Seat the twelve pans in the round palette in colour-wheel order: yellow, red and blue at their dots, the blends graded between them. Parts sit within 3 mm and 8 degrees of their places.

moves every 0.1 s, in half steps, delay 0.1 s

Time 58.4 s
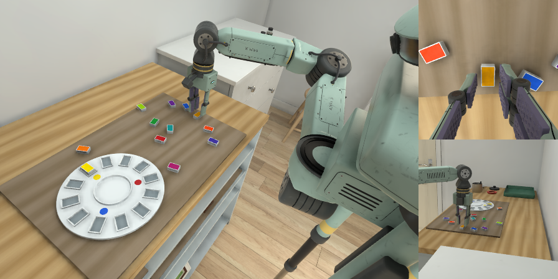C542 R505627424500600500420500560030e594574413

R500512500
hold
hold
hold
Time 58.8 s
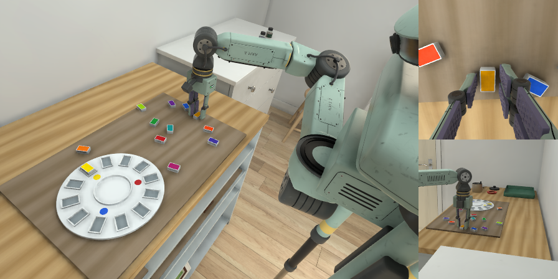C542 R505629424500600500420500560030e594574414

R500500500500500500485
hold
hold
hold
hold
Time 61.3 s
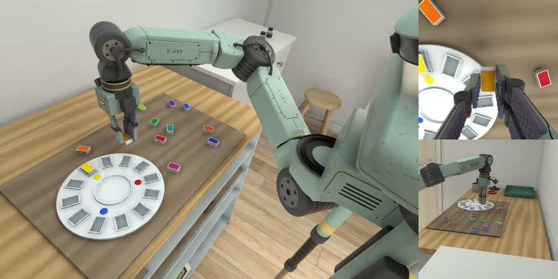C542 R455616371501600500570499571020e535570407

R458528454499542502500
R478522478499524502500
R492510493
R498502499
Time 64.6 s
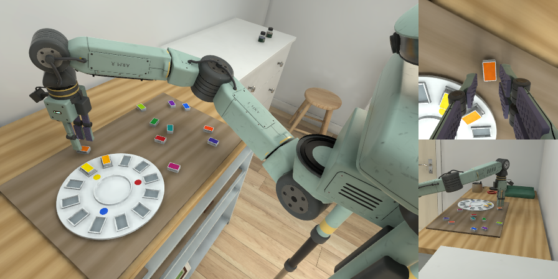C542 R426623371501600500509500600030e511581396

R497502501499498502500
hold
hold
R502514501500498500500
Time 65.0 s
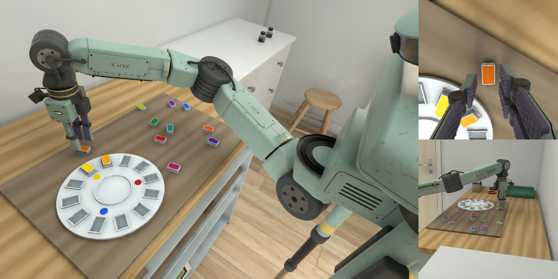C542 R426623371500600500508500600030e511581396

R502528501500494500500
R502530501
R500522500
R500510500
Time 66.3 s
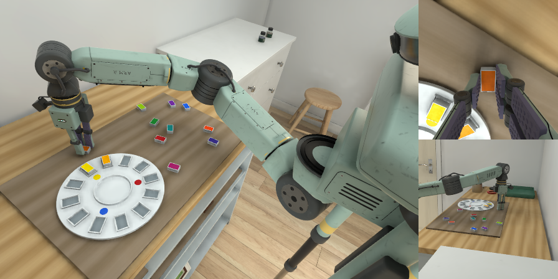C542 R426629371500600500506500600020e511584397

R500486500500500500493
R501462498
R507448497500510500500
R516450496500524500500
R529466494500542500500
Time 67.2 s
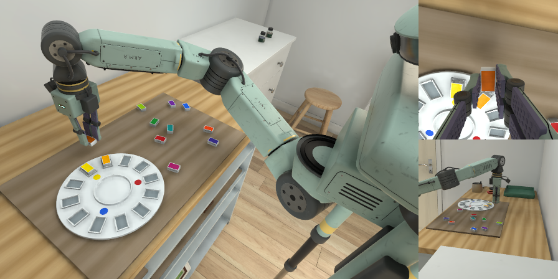C542 R434617369499600501546500589020e517576399

R554500488498576499500e543484521
R552502487498574499500e541484518
R550506486498574499500e539486517
R551510489500574500500e533504522
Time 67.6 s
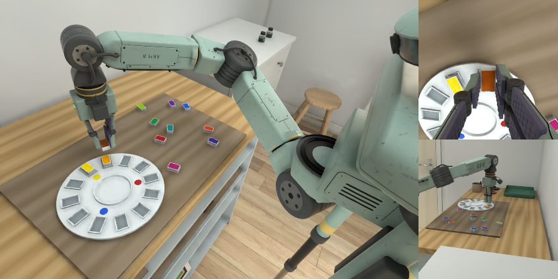C542 R447618366500600500589500547020e529571404

R548512490499572497500e530508520
R541516490499560497500e528498515
R529516492498542499500
R516512496500524500500
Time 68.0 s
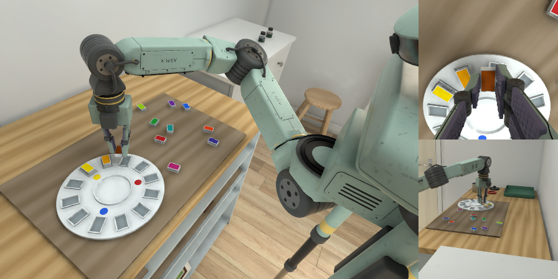C542 R456620363500600500600500502020e534571408

R507508500
hold
hold
R500512500
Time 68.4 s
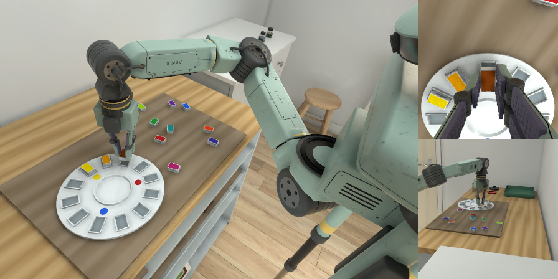C542 R457622363500600500600500495020e535571408

R500522500
R500522500500502500500
R500516500
R500510500
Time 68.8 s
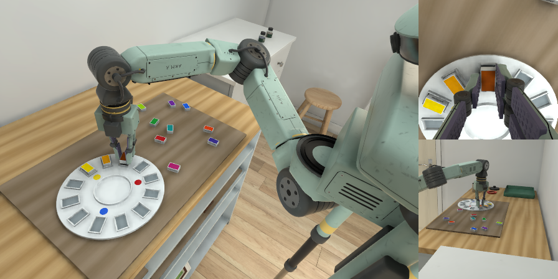C542 R457625363500600500600500494020e535572408

R500508500
hold
R500502500
hold
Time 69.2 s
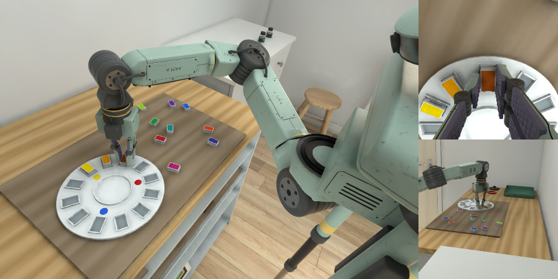C542 R457627363500600500600500494020e535573409

hold
R500502500500500500510
hold
hold
hold
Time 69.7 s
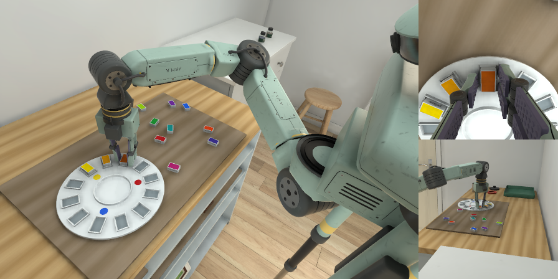C542 R457627363500600500600500494030e535573409

R500486500
R502466501500498500500
R513454510500492500500
R530456523500480500500
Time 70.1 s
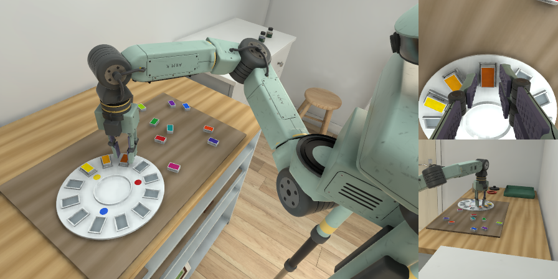C542 R458622363500600500600500495030e535571408

R552466541500464500500
R575482557500450500500e576526537
R590492568498440499500
R595498571499436497500
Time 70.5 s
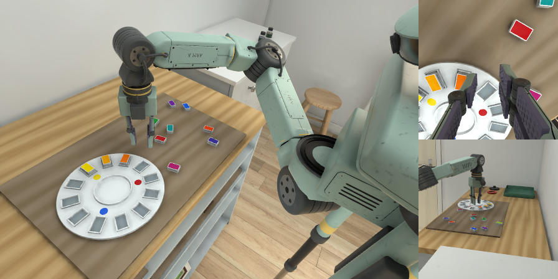C542 R473616375499600500596501529030e552574415

R596500572501434498500e606528527
R598502574501434498500e617514515
R595504571501436498500e618502502
R595508574501434498500e619504493
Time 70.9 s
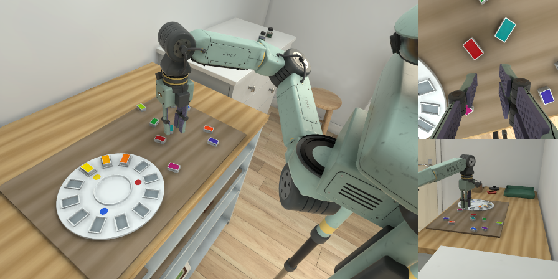C542 R490616388499600500576500565030e569578419

R593514570501438498500e614508485
R590520568499440497500e611508479
R575524557499448497500e591508478
R553526539501462498500e565500478
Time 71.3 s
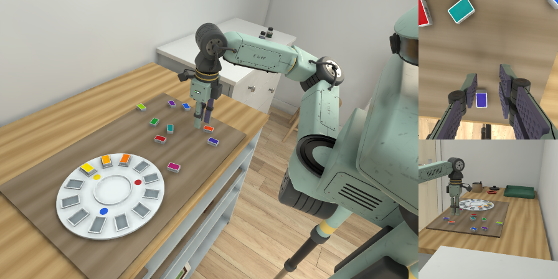C542 R511620404500600500537500593030e598581415

R529520522501480498500e535494484
R511510509501492498500e517492492
hold
hold
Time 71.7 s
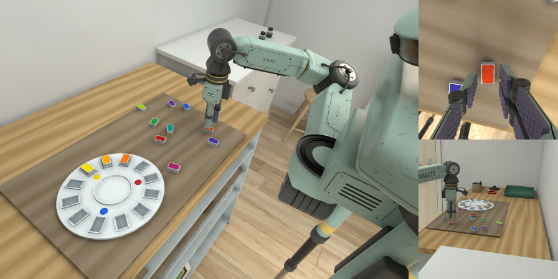C542 R515623406500600500528500596030e603580413

R500500500
R500508500
R500522500
R500530500500498500500
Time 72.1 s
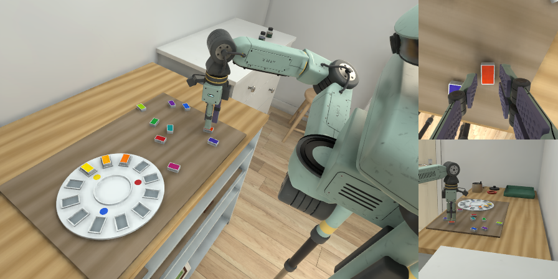C542 R515625406500600500528500596030e603581413

R500526500
R500516500
hold
hold
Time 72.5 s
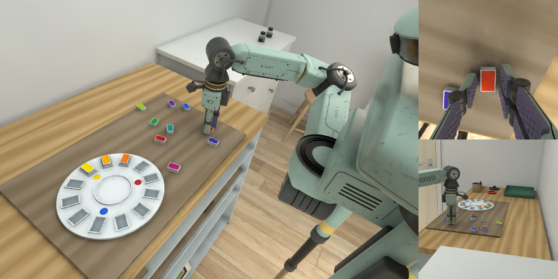C542 R515629406500600500527500596030e604582413

hold
R500500500500500500485
hold
hold
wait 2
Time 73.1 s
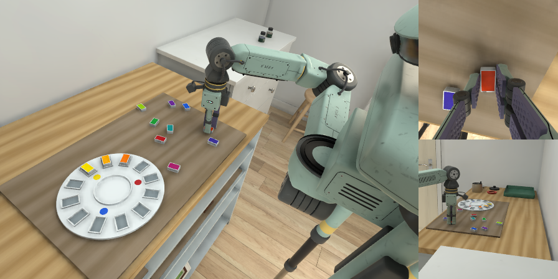C542 R515629406500600500527500596020e604582413

hold
R500484500500500500493
R498456499
R488438488500492500500
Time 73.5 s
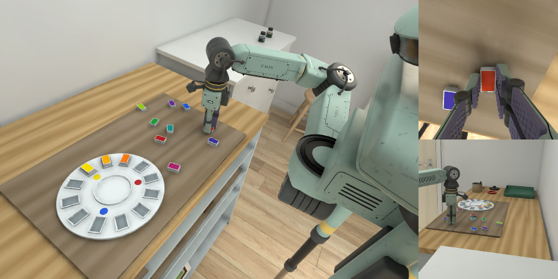C542 R515627406500600500527500596020e603581413

R472442469500478500500
R448458447500460500500
R426476425500442500504
R414490410500432500500
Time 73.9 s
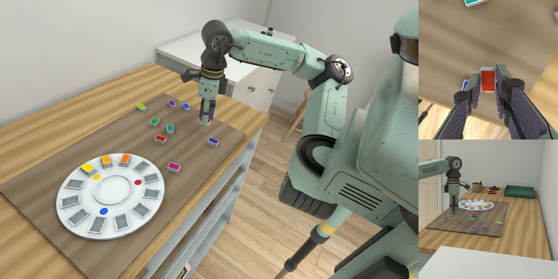C542 R509616400500600500512500599020e596576414

R410498406500428500500
R406504404497426501500
R406508404497426501500
R409514407499428502500
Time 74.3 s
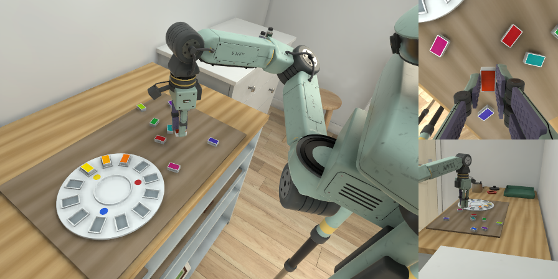C542 R488616379501600500456500590020e563575417

R411518408501430503500
R426524422499442502500
R448526447499458502500
R471520471499476502500
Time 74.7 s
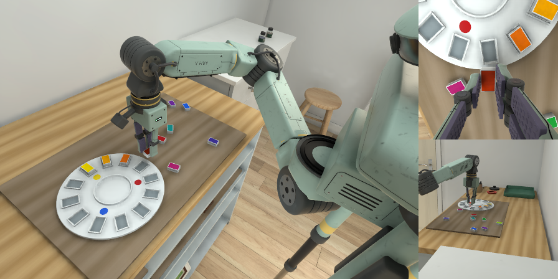C542 R471620361501600500420501561020e541578413

R487510490
hold
hold
R502500501
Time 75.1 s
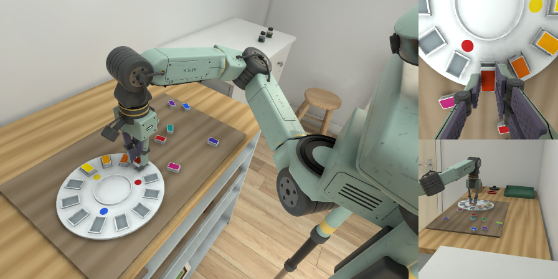C542 R469621359500600500416500555020e539579413

hold
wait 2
R502500501
hold
hold
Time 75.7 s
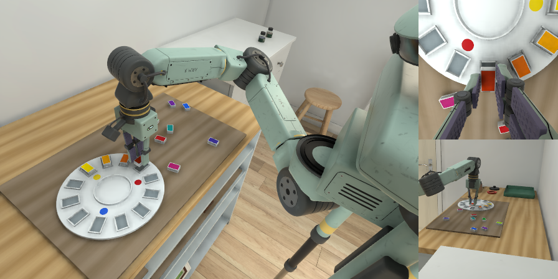C542 R469622359500600500417500555020e539579413

hold
R500512500
R500522500
R500524500
R500518500
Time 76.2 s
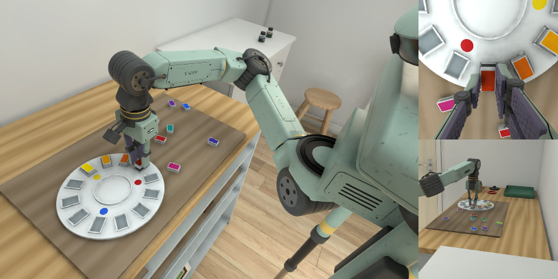C542 R469625359500600500417500555020e539580414

R500512500
R500508500
hold
hold
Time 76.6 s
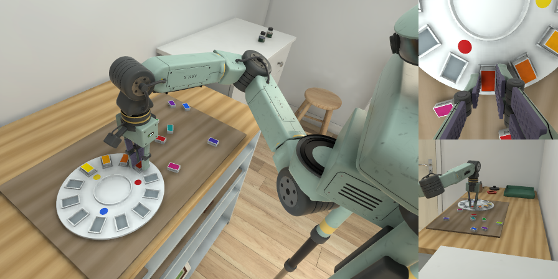C542 R469627359500600500417500555020e539581414

R500502500500500500510
hold
hold
hold
R500496500
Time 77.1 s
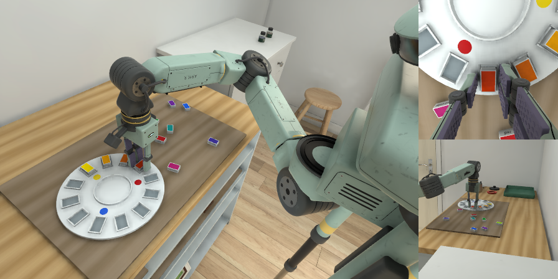C542 R469627359500600500417500555030e539581414

R500482500
R501466503500502500500
R504464512500516500500
R508470526500532500500
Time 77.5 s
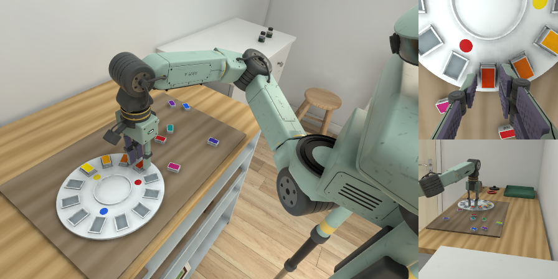C542 R469623359500600500417500555030e540580413

R510480541500550500500
R515490553500564500500
R516498559500572500500
R518500560500574500500
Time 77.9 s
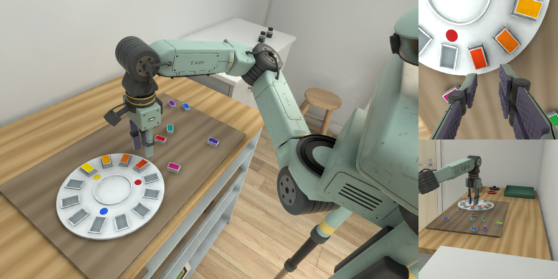C542 R472619369500600500445500583030e549574415

R518504560500576500500
R517506557500574500500
R515510556500570500500
R513512552500564500500e536496503
